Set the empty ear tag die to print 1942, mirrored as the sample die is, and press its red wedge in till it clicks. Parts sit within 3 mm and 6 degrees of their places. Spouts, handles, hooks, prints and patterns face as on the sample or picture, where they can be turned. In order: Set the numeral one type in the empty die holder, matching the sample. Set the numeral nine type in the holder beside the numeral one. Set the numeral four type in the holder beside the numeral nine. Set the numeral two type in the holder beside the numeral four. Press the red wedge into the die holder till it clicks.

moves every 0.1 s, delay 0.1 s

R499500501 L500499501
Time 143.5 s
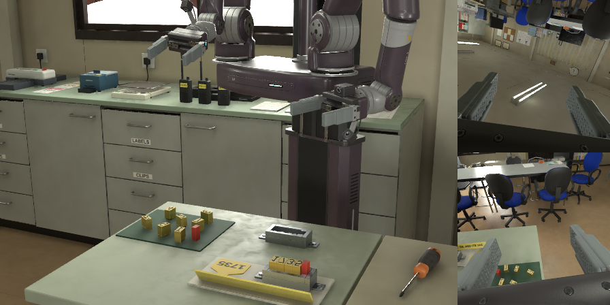C515 R460544641453528416412487545094e496462707 L541568572416508446555506417094e593496598

B498496500
R500499501 B492486500
B484473500
B477462501
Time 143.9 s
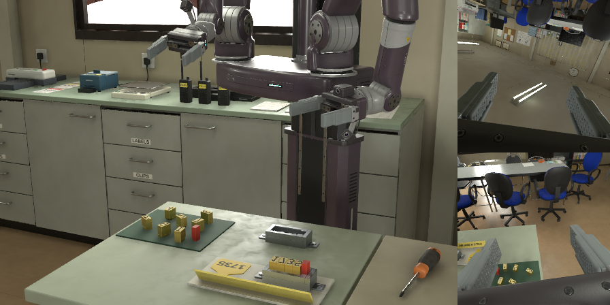C515 R460544643453529416412487545094e496462710 L541569574416508446555507417094e593496601

B473454501
B471451501
B472453501
B475458501
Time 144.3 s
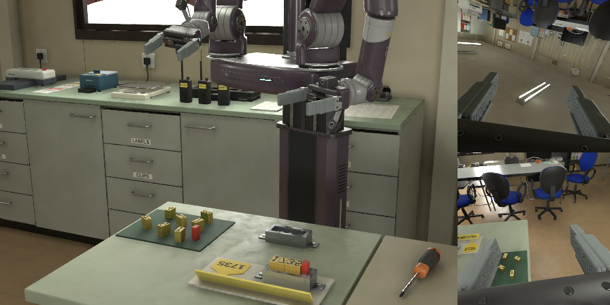C515 R454544672454528416411488545094e490462737 L535568603417508445555506417094e587496628

B481466500
B488479500
hold
hold
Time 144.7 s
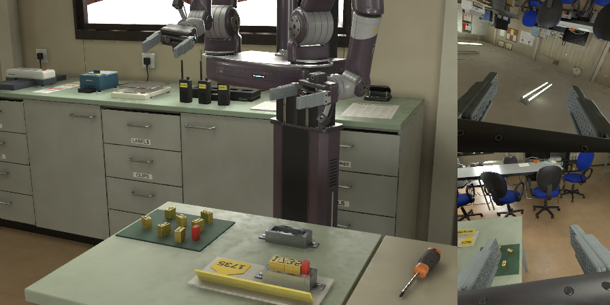C515 R451544684454528416411488545094e488462749 L533568615417508445555506417094e585496640

B500500500
R500502499 L500503499
R498508504e500509500 L499507504e500509500
R498517505e500517500 L498515505e500517500
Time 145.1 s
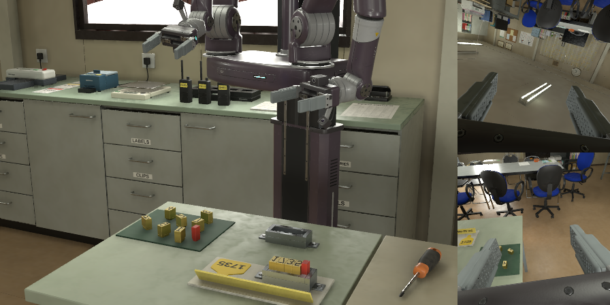C515 R452546682454529416411487545094e487463748 L533570613417508445555507417094e585498640

R499524502e499523497 L499522501e500524499
R500525499e498524495 L500525499e501526498
R500524499e499524497 L500525499e501525499
R500522500e500523500 L500522500e500522500
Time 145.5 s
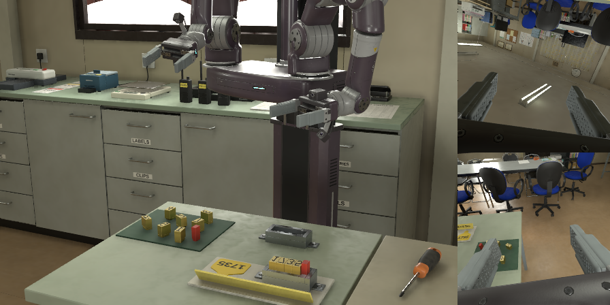C515 R452555682454529416411487545094e487471747 L533580613417508445555507417094e585506639

R500520502e501521502 L500519502e499520501
R499515502e503517507 L499514502e499515503
R499508502e504510507 L499507501e498508503
hold
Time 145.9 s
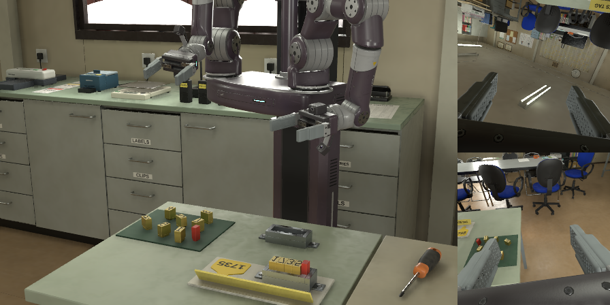C515 R452563682454528416411487545094e487480748 L533587613417508445555506417094e585515640

R500499501
L500500501
hold
hold
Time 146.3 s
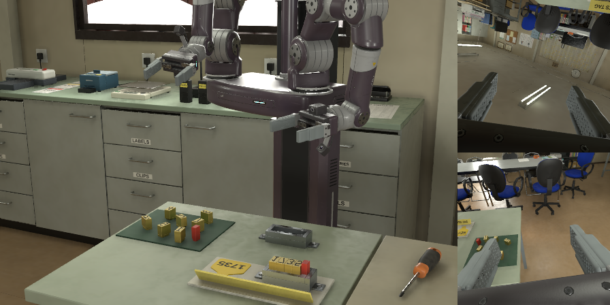C515 R452563682454529416411487545094e488481749 L533587613417508445555507417094e585515640

L498500500498501499500
L495501499494505496500
L490504498486510491500
L485507496477516487500
R499500500 L480510494469522483500
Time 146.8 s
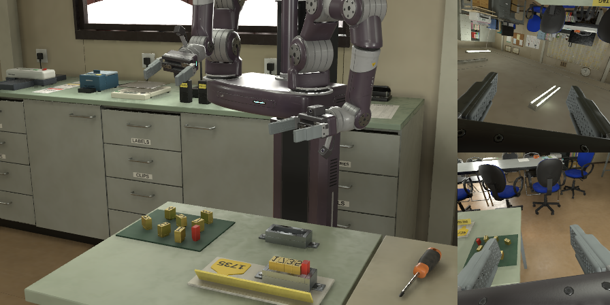C515 R452563682454529416411487545094e488481749 L530589612412508454545489412094e582517638

L475512493461527480500
L472515492453532479500
L471518490446536480500
Re500500499 L470519487442539482500e468510491
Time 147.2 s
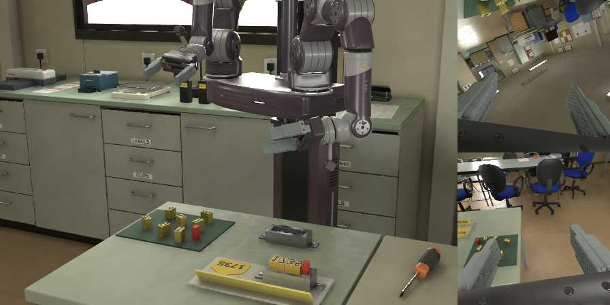C515 R452563682454529416411487545094e488481749 L520594609402515484503436424094e574519633

L469518484438542485500
L467516481437543489500
L466514477437544492500
L466510475440544495500
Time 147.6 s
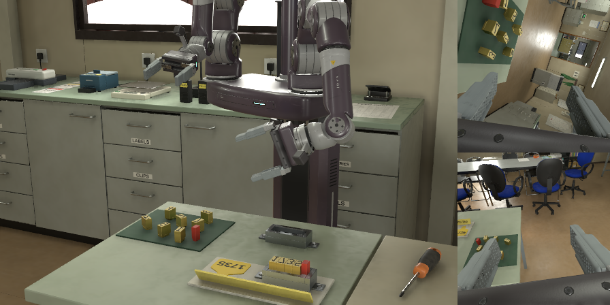C515 R452563682454529416411487545094e488481749 L505603600413543523464412531094e555524628

L465504474445542497500
L465499475450538498500
L467495478457534499500
L472492482465528500500
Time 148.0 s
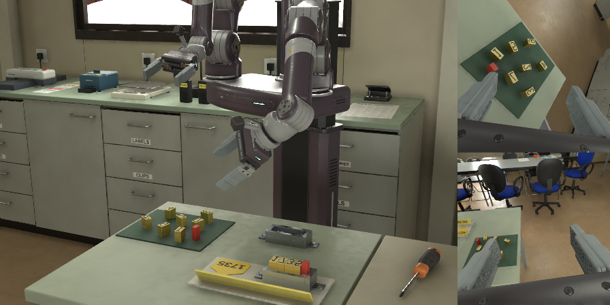C515 R451563682454529416411487545094e487481749 L491605590430566528498460592094e544525628

L478493487475520500500
L486494493485512500500
L494496497493505500500
L499498500
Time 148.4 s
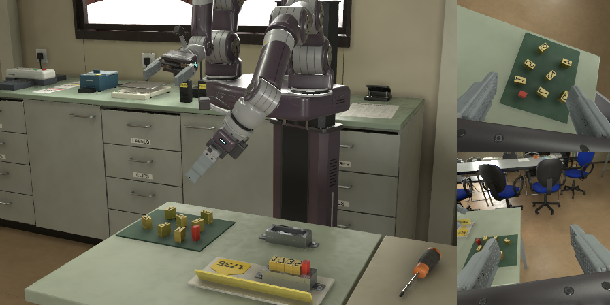C515 R451563682454529416411487545094e488481749 L481602584439576521530498595094e537525629

hold
L500499501500500500500
L500499501500500500460
L499504501500500500460
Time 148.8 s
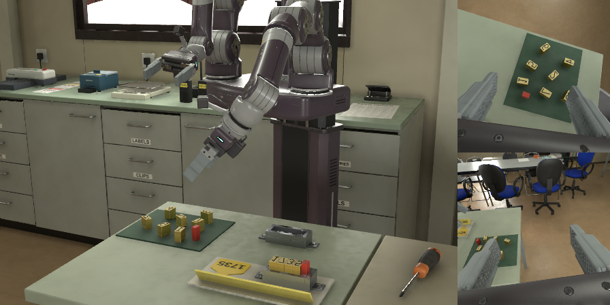C515 R452563682454529416411487545094e488481749 L480602583439577520531500595094e536525629

L497512501500500500460
L495520501499501501486
L493525501
L491527500
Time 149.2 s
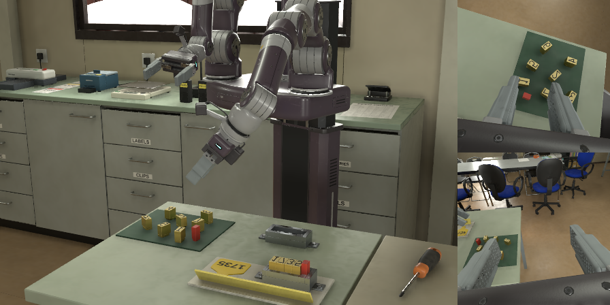C515 R451563682454529416411487545094e487481749 L479607583439577520532500595041e535529628

L490527500
L490527500
L489526499499500500500
L489522500
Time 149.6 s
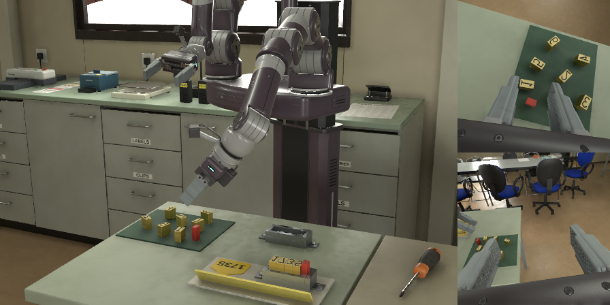C515 R451563682454529416411487545094e488481749 L475619583439576521532500595041e532539625

L490516500
L494509500499500500500
L498503501
hold
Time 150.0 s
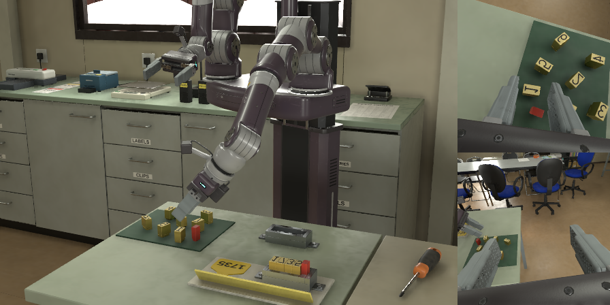C515 R451563682454529416411487545094e488481749 L470627582439577520533501594041e530547625

L500499501500500500500
hold
hold
L498501502
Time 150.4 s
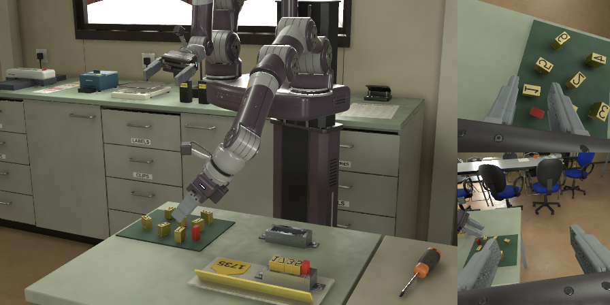C515 R451563682454529416411487545094e488481749 L470627582439577521533501594041e530547624

L494506503
L492510504
L492511504
L494512504
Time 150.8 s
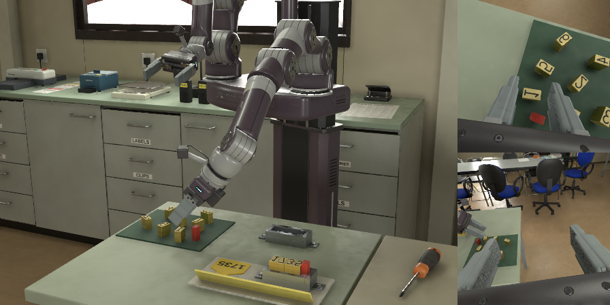C515 R451563682454529416411487545094e488481749 L468631583439577521533501594041e528551625

L495513503
L497511502
L499508502
L500504501
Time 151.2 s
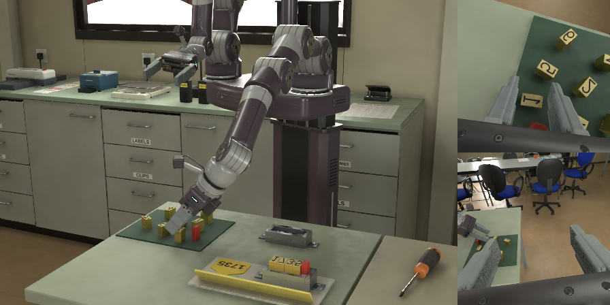C515 R451563682454529416411487545094e488481749 L466636584439577521533501594041e527555625

hold
hold
hold
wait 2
L501498502
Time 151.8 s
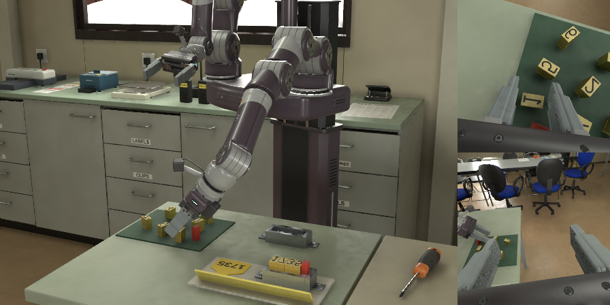C515 R451563682454529416411487545094e488481749 L466637584439577520533501594041e527556625

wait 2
L500498501
hold
L500499501500500500460
hold
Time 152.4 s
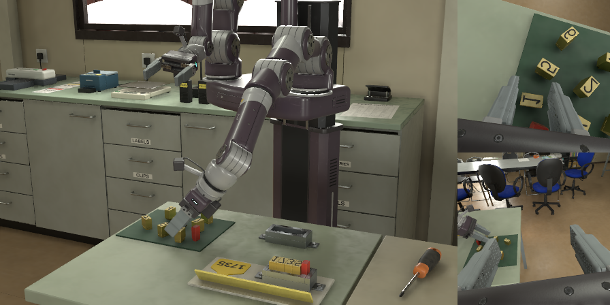C515 R451563682454529416411487545094e488481749 L466637584439577520533501594041e527556625

hold
hold
L500497501
L500493501
L500489501
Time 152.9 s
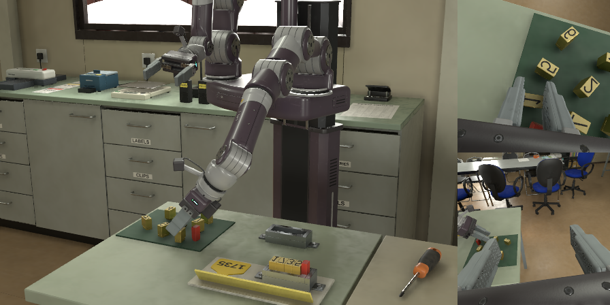C515 R451563682454529416411487545094e488481749 L466637584439577521533501594027e527556625

L501488501500499500500
L501487501500497499500
L500487500500493498500
L500488500500489497500
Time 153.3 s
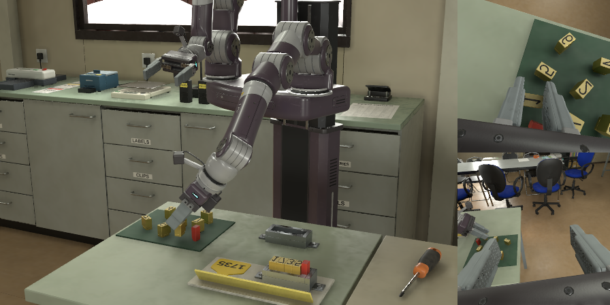C515 R451563682454529416411487545094e488481749 L466632584439577519531501595027e527551625

L501488499500485496500
L503488499500482496500
L505489499501482496500
L506490500502482496500
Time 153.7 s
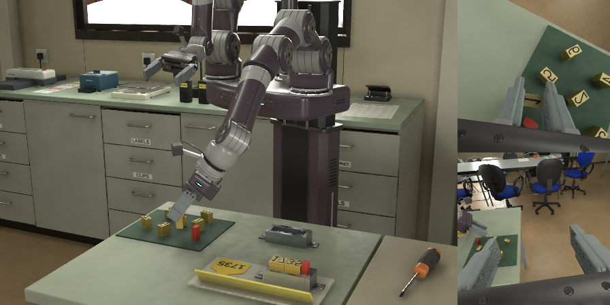C515 R451563682454529416411487545094e488481749 L466628583440580506509500600027e527540629

L508492500502482496500
L511494500503482496500
L512496500503482496500
L512497500503482497500
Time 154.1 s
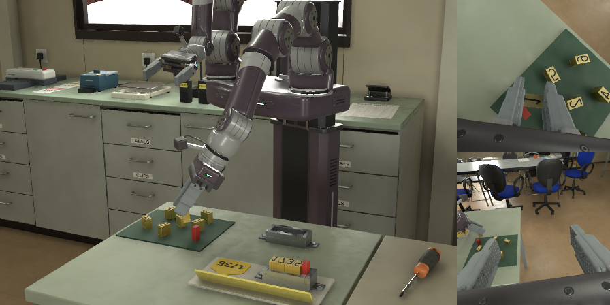C515 R451563682454529416411487545094e487481749 L470625582445583493481496598027e527531633

L512498501504482497500
L512499501505482497500
L512499501504482498500
L513500501504482498500
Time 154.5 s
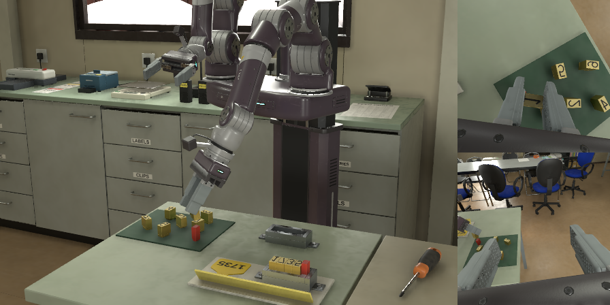C515 R451563682454529416411487545094e487481749 L476624582452586483452491587027e527525635

L513499501504482498500
L512499501504482499500
L512499501504482499500
L513499502505482499500
